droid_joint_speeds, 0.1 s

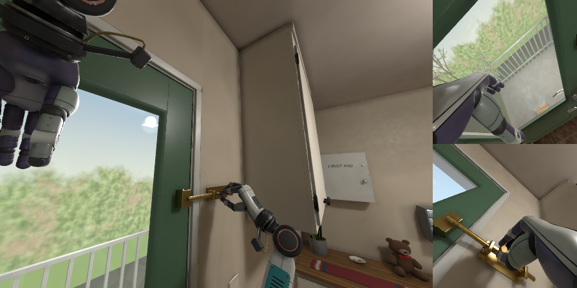R joints 41 19 61 122 72 -69 -34, 391 -506 1600, 100 1 0, 0 0 100, 9, tips 16 35 122, 22 57 122, 4 59 122, -12 54 120, -28 56 107. L joints 149 11 -90 80 -69 97 -110, 375 -69 1695, 0 0 -100, -100 0 0, 93, tips 15 10 122, 21 -103 119, 4 -105 123, -13 -106 119, -28 -102 98. Torso joints 674. Camera 78 -64 1675, 60 -77 20, -79 -62 0

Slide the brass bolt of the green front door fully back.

[0.03, 0.19, 0.07, -0.31, 0.15, 0.00, -0.15, 1.00, 0.001, 0.021, -0.010, 0.002, -0.011, 0.000, 0.000, 0.000, 0.000, 0.000, 0.000, 0.000, 0.000, 0.000, 0.000, 0.00, 0.01, 0.00, 0.01, 0.00, 0.00, 0.00, 0.00, 0.000, 0.000, 0.000, 0.000, 0.000, 0.000, 0.000, 0.000, 0.000, 0.000, 0.000, 0.000, 0.000, 0.000, 0.000, 0.000]
